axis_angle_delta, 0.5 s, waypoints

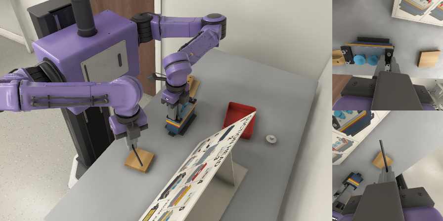R 418 -158 146, -1 0 -100, -37 -93 0, 4. L 403 62 96, 0 -1 -100, 8 -100 1, 17. Base. Camera 821 -467 808, -45 53 -72, 75 66 1

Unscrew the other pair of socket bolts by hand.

right position: 0.1 0.2 0.0; rotation: -0.94 0.32 0.05 0.1; gripper: 0.0
left position: 0.5 -1.2 0.0; rotation: 0.96 -0.20 0.21 0.3; gripper: 1.5
base: 0.0 0.0 0.2
